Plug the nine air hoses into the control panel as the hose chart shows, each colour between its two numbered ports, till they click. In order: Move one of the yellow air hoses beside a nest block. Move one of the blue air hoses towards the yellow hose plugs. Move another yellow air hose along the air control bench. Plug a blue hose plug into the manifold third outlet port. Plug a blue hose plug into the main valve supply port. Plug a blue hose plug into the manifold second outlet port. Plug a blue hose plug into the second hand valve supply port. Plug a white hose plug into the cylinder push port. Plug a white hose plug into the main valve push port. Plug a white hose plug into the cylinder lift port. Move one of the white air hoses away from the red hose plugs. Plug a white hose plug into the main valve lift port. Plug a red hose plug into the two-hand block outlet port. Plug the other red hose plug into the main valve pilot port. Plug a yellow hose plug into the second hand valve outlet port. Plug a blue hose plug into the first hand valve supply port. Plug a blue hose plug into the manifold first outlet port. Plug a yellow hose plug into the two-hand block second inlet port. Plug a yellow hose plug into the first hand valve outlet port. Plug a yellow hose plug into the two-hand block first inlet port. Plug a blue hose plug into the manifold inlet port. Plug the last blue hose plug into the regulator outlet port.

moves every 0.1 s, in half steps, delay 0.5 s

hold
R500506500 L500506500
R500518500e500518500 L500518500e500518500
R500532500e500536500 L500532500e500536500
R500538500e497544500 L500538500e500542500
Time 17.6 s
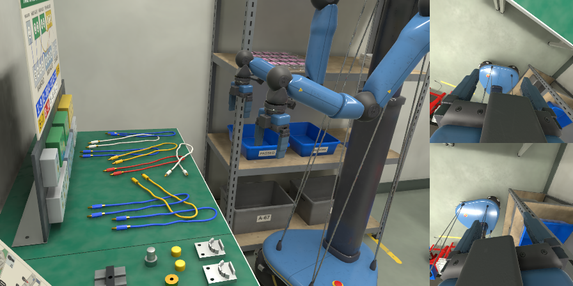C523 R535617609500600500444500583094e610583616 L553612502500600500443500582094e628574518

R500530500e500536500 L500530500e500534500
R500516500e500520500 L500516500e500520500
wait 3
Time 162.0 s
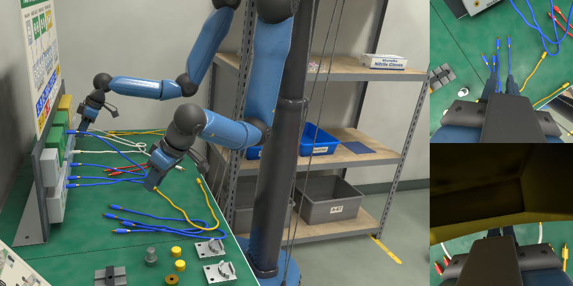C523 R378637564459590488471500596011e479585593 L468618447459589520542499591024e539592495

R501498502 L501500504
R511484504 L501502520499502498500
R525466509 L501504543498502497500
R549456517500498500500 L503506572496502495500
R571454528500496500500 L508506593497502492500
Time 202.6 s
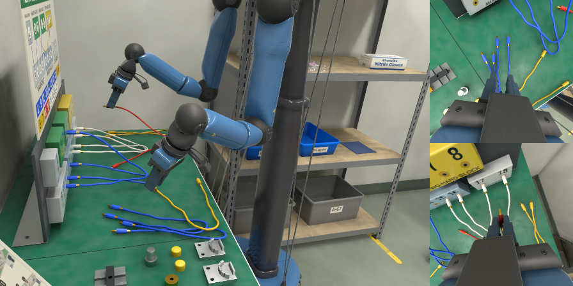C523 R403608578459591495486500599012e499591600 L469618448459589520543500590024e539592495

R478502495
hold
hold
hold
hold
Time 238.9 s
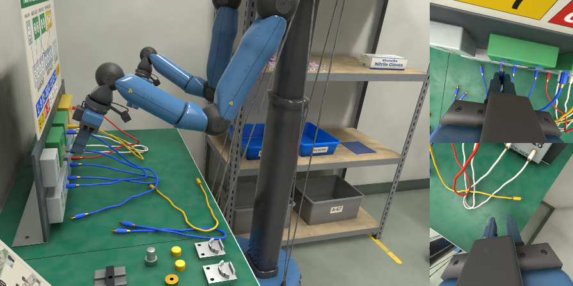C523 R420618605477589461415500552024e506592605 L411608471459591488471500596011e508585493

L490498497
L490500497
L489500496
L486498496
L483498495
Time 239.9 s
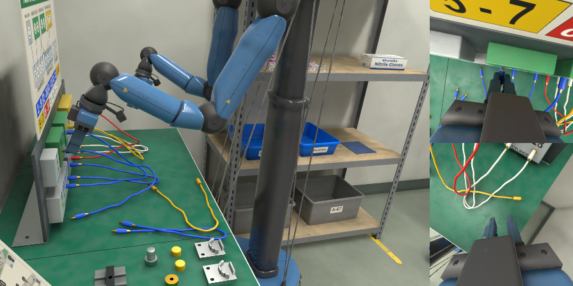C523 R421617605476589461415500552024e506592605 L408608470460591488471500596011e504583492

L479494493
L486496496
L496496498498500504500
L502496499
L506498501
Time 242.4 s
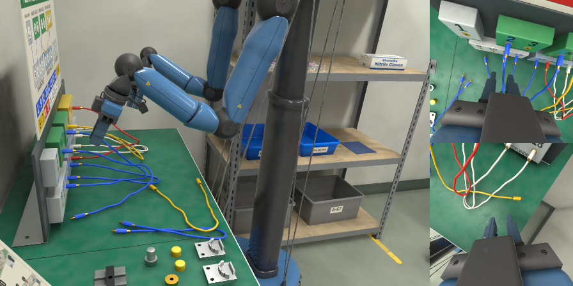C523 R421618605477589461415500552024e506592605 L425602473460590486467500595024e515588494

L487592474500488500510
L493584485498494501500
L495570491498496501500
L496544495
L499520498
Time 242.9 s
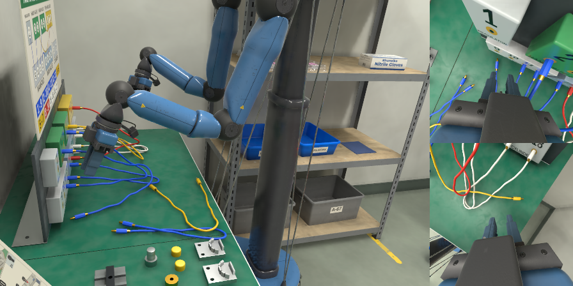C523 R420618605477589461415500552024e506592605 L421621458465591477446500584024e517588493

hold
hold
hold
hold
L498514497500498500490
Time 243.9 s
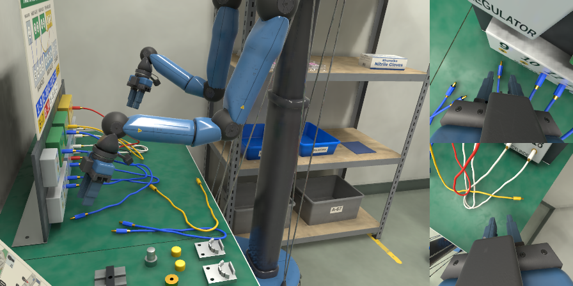C523 R421618605477589461415500552024e506592605 L420639455465591475441500581034e517588492

L499512498
hold
hold
L500500500500498500476
hold
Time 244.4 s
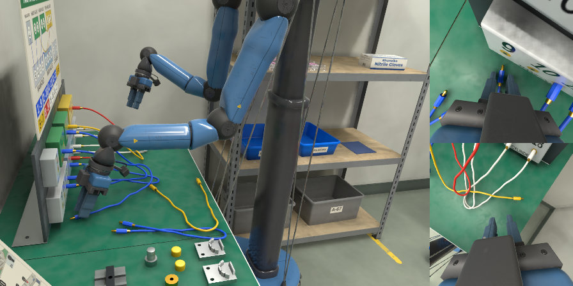C523 R420618605477589461415500552024e506592605 L417649453466591475440500580024e514587491

hold
hold
hold
hold
L501496502
L503478500500502500500
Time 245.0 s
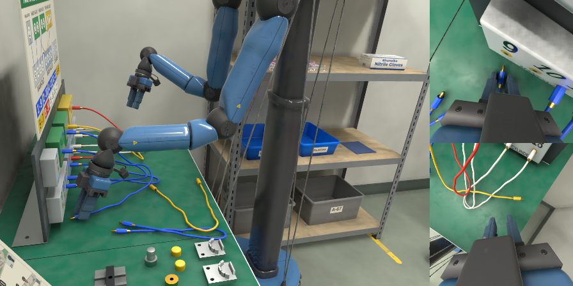C523 R420618605477589461415500552024e506592605 L417650453466591475440500580016e513587491

L503458498501504502500
L518446488507512505500
L534444478511522507500
L544454472513528507500
L544466472515530506500
L535476483516530508500
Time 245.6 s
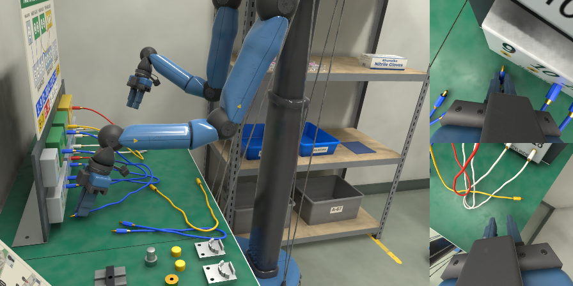C523 R420618605477589461415500552024e506592605 L418647453466591475441500580011e514587491

L517484499518526506500
L479498532518518506500
L446512558515508506500
L439518561510502503500
L447514549506502501500
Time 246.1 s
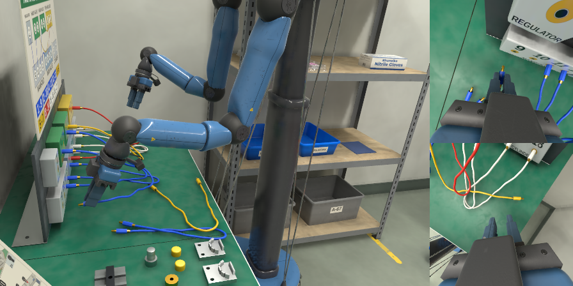C523 R421617605477589461415500552024e506592605 L427634447456590494461486591011e522589489

L466506527
L485502510501500502500
hold
hold
hold
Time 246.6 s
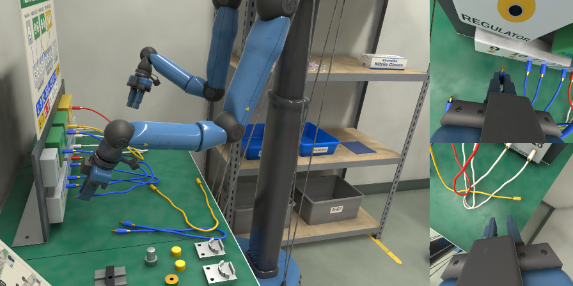C523 R420618605477589461415500552024e506592605 L418636458453587511472473592011e518588487

L499500498
hold
hold
hold
hold
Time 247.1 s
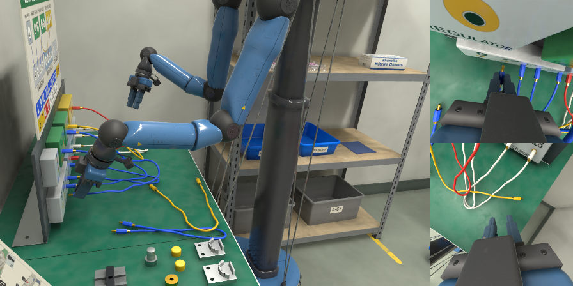C523 R421617605477589461415500552024e506592605 L415636460452587512473472592011e515587487

hold
hold
hold
hold
hold
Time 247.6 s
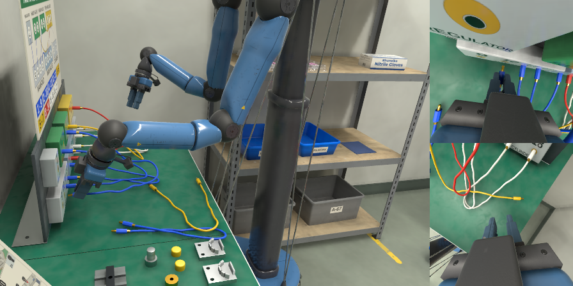C523 R420618605477589461415500552024e506592605 L415637460452587512473472592011e515587487

hold
L497498500500498500500
L492498499
L488500497
L486500496
L486500496
L488498497498500501500
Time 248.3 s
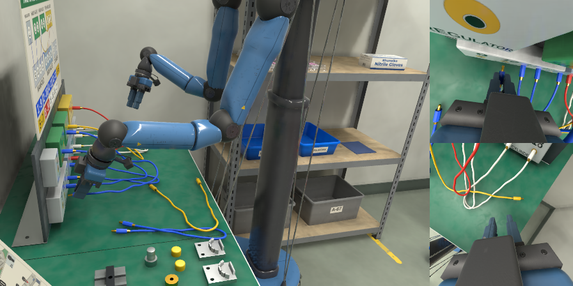C523 R420618605477589461415500552024e506592605 L415637460452587512473472592011e515587487

L485498494
L482498494500498503500
L481498492
L478496492498498504500
L475496491
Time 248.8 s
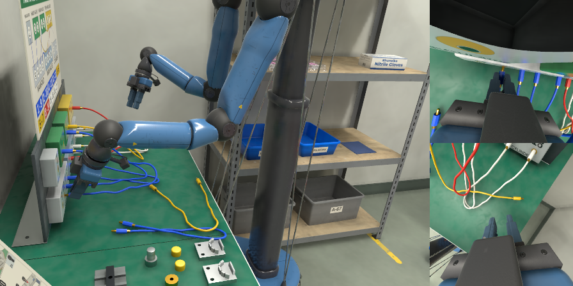C523 R420618605477589461415500552024e506592605 L412637459452587512472472592011e512586486

L471496490498498507500
L477496490
hold
L484496492
L492496496497498505500
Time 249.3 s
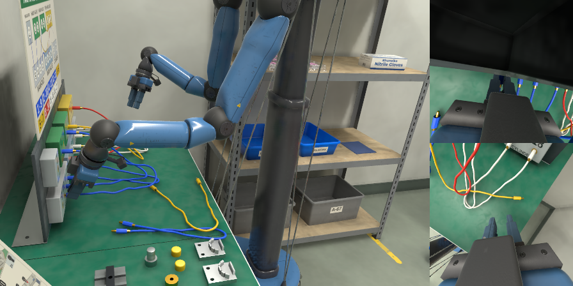C523 R421617606476589461415500552024e506592605 L410637459453587512472472592011e510585485

L496498498498498504500
L500498500
L501498502500500503500
L500498500
hold
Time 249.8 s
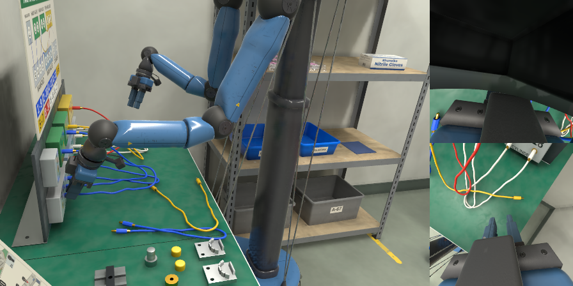C523 R421617606476589461415500552024e506592605 L409637458452587512472472592011e509584484

hold
hold
hold
L503496500
hold
hold
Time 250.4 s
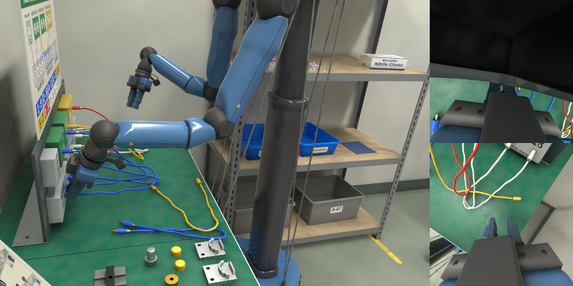C523 R420618605477589461415500552024e506592605 L409637458451587511472472592011e511585485

L506496501
L507496502
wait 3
L508496501500500500512
hold
hold
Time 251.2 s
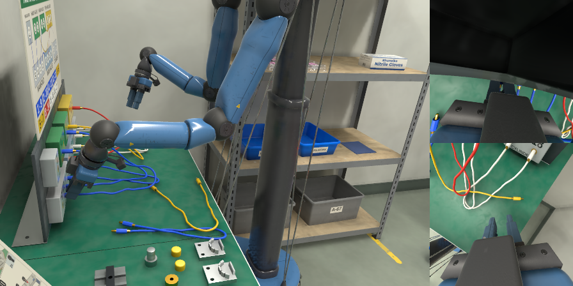C523 R420618605477589461415500552024e506592605 L409637458451587511472472592011e511585485

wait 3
R497502500500504500500 L506494501
R493506498502512499500 L517478499
R492508496502522499500 L538462493499500498500
R489510496502530499500 L563452483493500498500
R488512494503536498500 L579452471489502496500
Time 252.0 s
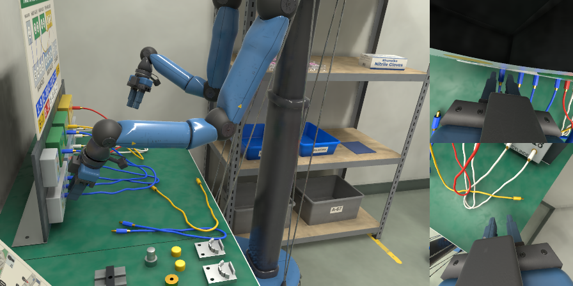C523 R421617605476589461415500552024e506592605 L411636459451586511472472592023e512585485

R487512493503538498500 L584458461486506496500
R485512494503538498503 L574468459485514497500
R483514495503538498500 L557480460488524497500
R483514495503536498500 L543488461490532497500
R485514494502536496500 L539494466492534499500
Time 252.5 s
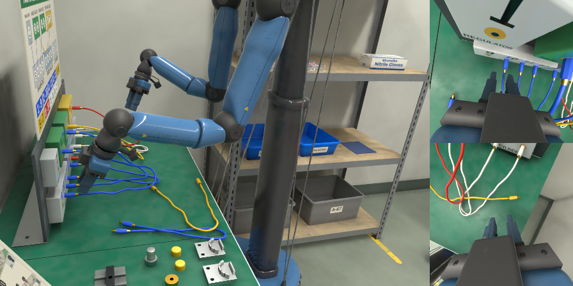C523 R418620605471590467426501567024e508592604 L421627456452587508472476593023e518588487

R485514494502538496500 L543494476492534499500
R485514494502538496500 L551492487493534501500
R485512494500536497500 L560492498491532502500
R486512496500536497500 L567494508491532502500
R486514496500538497503 L572494514493534501500
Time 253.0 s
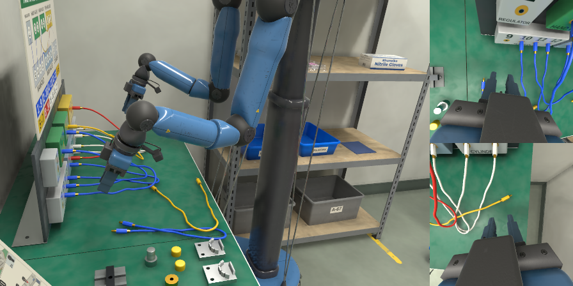C523 R414624603465592482454500589027e511592603 L438620445455589507491487599023e526590487

R485514494501538494500 L576494519494534502500
R485514494501536494500 L571496518494530502500
R485514494500536497500 L552496515497522502500
R485514494499538496500 L533498509498512501500
R485514494499538496500
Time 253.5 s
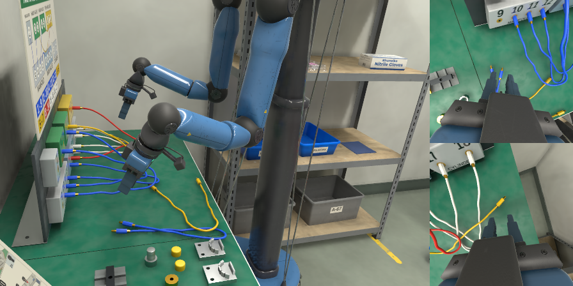C523 R410628601464593496489500599027e509592603 L454619444457589514523495597023e532591489

R485514494498536497500
R484514492498536497500
R485514494499538496503 L500500500500502500500
R485514494498538497500
R488512494498534497504
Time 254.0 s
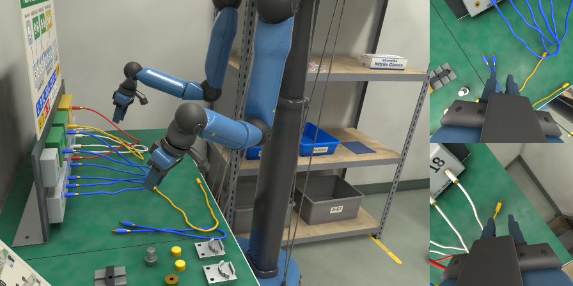C523 R406632600469595508525500597030e502592602 L468618447458589520542500591023e539592495

R489510496498530497500
R490508497499522498500
R496508498499510498500
R499504498
hold
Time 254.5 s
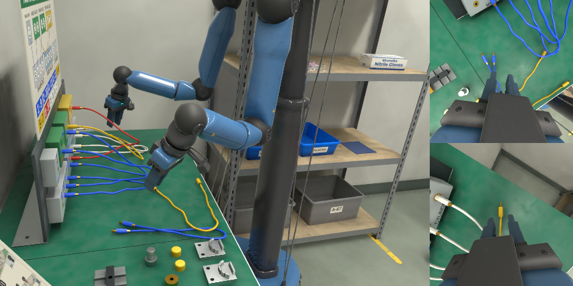C523 R401636598477596516557500582034e494590600 L468618447459589520543500590023e539592495

hold
R501514502500502500490
R501530502499502498500
R500538503498502497500
R498536504
R498532504497500500500
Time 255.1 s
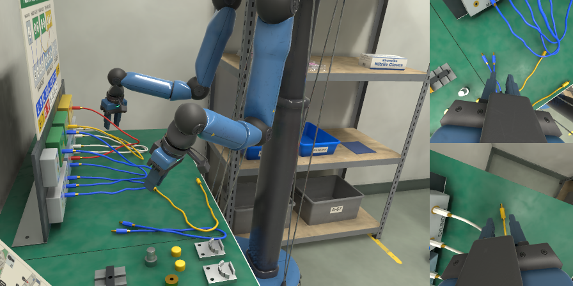C523 R400638597481596518568500574034e490589599 L468618447459589520543500590023e539592495

R500526503
R500514503
hold
hold
R502498499500500500476
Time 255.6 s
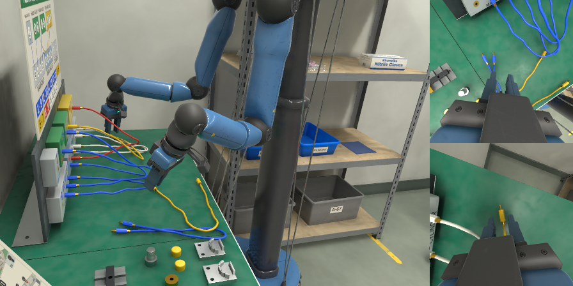C523 R400646598483597517569499573024e489589600 L468618447459589520543500590023e539592495

hold
R500500500
hold
hold
hold
R500496500
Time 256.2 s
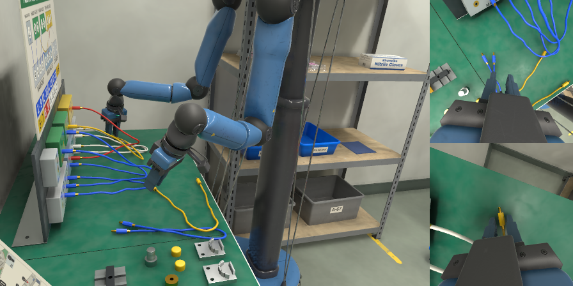C523 R399649599482597516569500573024e489589600 L468618447459589520543500590023e539592495

R502478499
R510456500500498500500
R537442499501490502500
R567440495504480502500
R586446493505474503500
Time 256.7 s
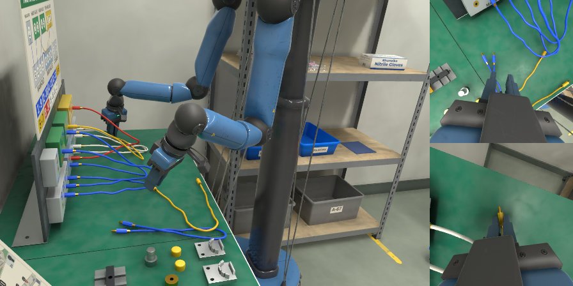C523 R399649598482597516569500573012e489589600 L468618447459589520543500590023e539592495

R593454492504472505500
R594456487502470503500
R588452476502468503500
R580444462502468503500
R570440450502466503500
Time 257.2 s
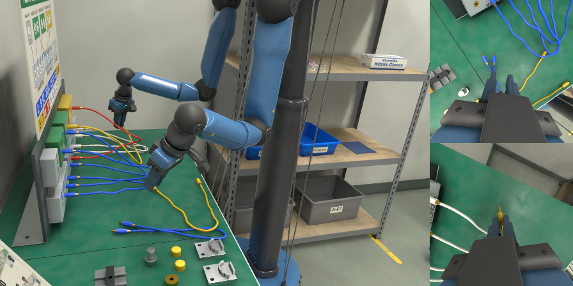C523 R409636598479596516561500579012e497591601 L468618447459589520543500590023e539592495

R555436438501466504500
R539436430501468504500
R517440428501466504500
R491448428499464506500
R456462435499464506500
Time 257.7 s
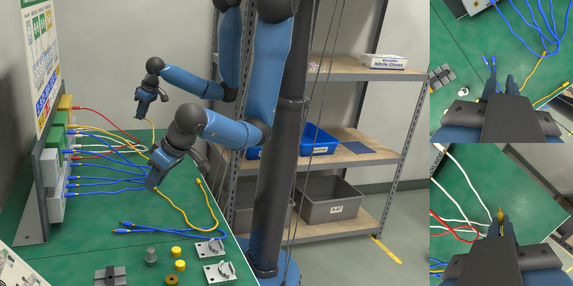C523 R433622591471595511535500594012e521592606 L468618447459589520543500590023e539592495

R428476445499464506500
R410488457498466507500
R400496464498470507500
R397502470499476506500
R397506470499480506500
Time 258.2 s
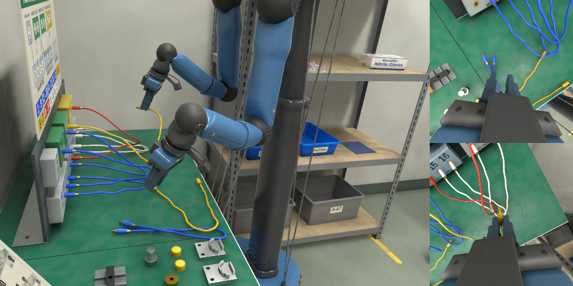C523 R438606572463593501503500600012e520592608 L468618447459589520543500590023e539592495

R398510468498486504500
R401512469500494503500
R409510473
R423508477
R450504486
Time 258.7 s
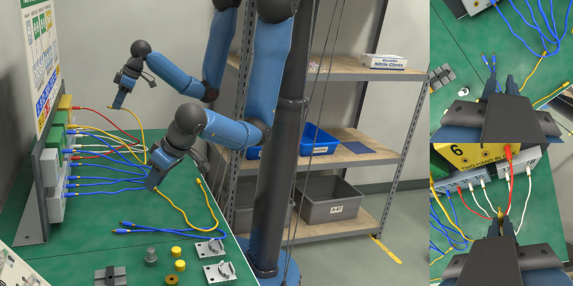C523 R412604561460591490476500597012e500591597 L468618447459589520543500590023e539592495

R478500495
R494500499
hold
hold
hold
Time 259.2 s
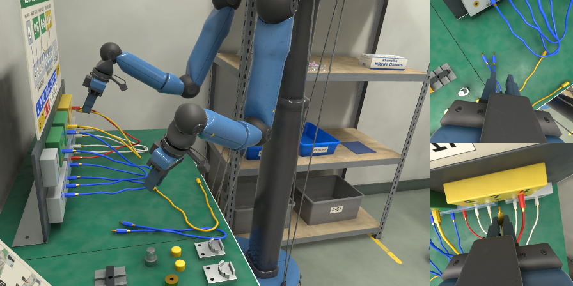C523 R388607554460591488471500596012e480586590 L468618447459589520543500590023e539592495

hold
R501500502501500494500
R504500502503498490500
R506502501503498488500
R503502500503500488500
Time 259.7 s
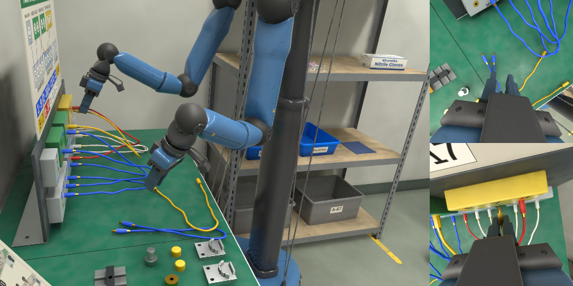C523 R386607553459591488471500596012e478585589 L468618447459589520543500590023e539592495

hold
R499500498502500496500
hold
R500498500
hold
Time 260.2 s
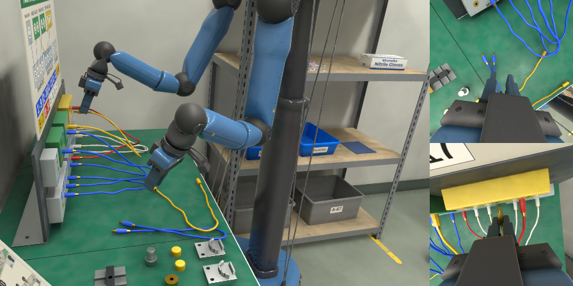C523 R387608554466593489471500596012e476583588 L468618447459589520543500590023e539592495

hold
R497500500498500501500
R493498498500498503500
R493498498
R492498496
R490500497
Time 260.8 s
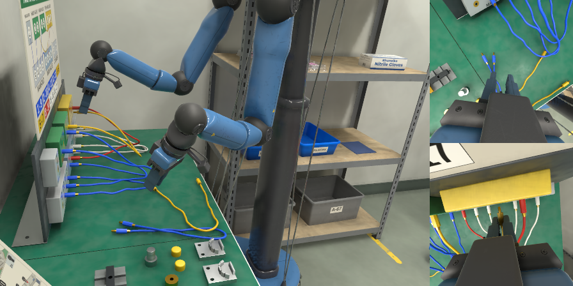C523 R387608554469595490471500596012e474582587 L468618447459589520543500590023e539592495

R489500496
R486498496498500501500
R483498495
R479498493498500504500
R479498493
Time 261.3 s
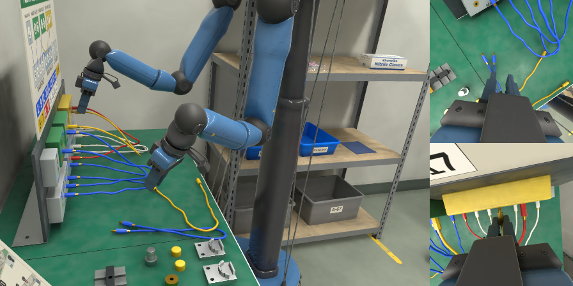C523 R385608553468594490470500595012e473582587 L468618447459589520543500590023e539592495

R477496493
R474496493498500507500
R474496493
hold
R485496497
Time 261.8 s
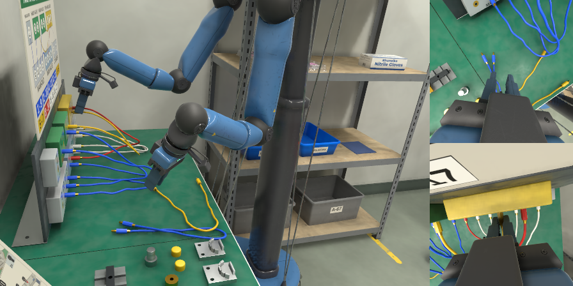C523 R383608552468594490470500595012e471581586 L469617448459589520543500590023e539592495

R493498498499500506500 L494502499
R500498500500500503500
R504500502
hold
hold
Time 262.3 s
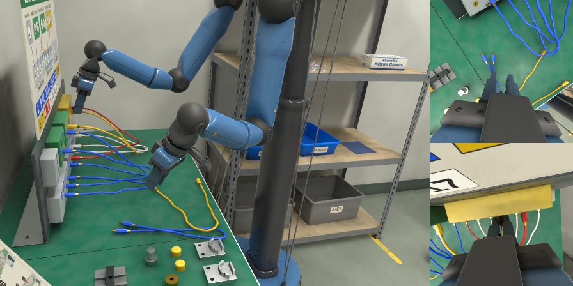C523 R382608552469594490470500595012e469580586 L469617448458589520543500590023e539592495

R503498500
hold
R503498500500500500512
hold
hold
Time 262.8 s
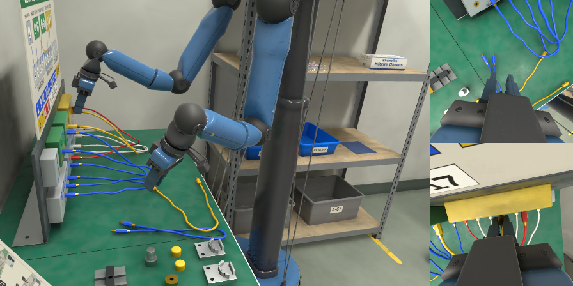C523 R382608552467594490470500595012e471581586 L468618447459589520543500590023e539592495

hold
hold
hold
R507492502 L500500510500502500500
R517474505 L500500528499506498500
R538466513 L498502555499512498504
